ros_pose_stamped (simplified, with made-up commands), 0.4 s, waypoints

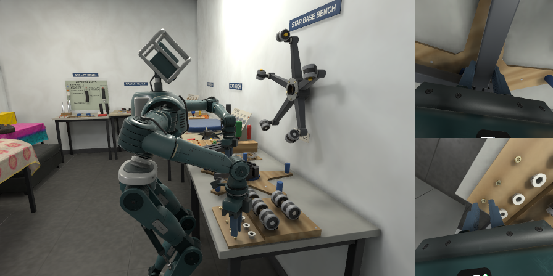R 259 -531 39, 1 0 -100, 62 78 1, 20. L 383 30 82, 1 -1 -100, 57 82 0, 33. Base. Camera 53 -1190 500, 17 96 -23, 99 -17 0
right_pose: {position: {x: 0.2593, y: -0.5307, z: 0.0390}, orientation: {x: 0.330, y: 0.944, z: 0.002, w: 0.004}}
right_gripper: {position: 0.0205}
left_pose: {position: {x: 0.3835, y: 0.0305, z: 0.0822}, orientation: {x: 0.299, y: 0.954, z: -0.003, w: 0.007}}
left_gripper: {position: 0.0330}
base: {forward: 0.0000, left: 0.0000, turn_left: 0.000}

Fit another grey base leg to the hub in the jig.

right_pose: {position: {x: 0.2593, y: -0.5304, z: 0.0393}, orientation: {x: 0.330, y: 0.944, z: 0.002, w: 0.004}}
left_pose: {position: {x: 0.3827, y: 0.0315, z: 0.0577}, orientation: {x: 0.298, y: 0.955, z: -0.003, w: 0.006}}
left_gripper: {position: 0.0009}
